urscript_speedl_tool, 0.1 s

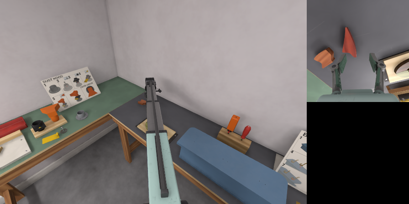R -28 760 986, 0 100 -1, 44 -1 -90, 63. Base. Camera 822, 0 60 80, 100 0 0

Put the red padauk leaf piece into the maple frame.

speedl(in_tool([0.020, -0.037, 0.017, 0.00, 0.00, -0.19]), a=5)
rq_move(86)
set_base([0.000, 0.000, 0.00])
